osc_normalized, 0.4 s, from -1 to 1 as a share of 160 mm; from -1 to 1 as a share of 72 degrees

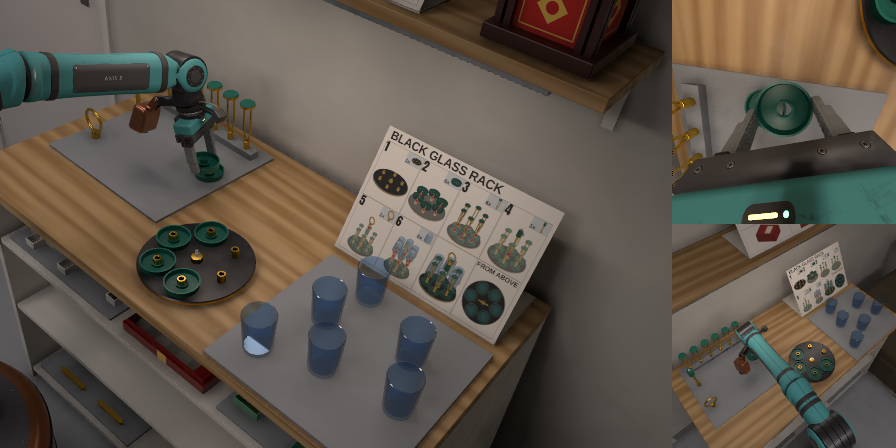R 733 -289 80, 3 -21 -98, -99 -10 -1, 74. Base. Camera -449 -1083 1064, 73 27 -63, 43 -90 11

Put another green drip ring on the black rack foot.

[-0.401, -0.434, 0.018, 0.003, 0.002, -0.052, -0.31, 0.000, 0.000, 0.000]
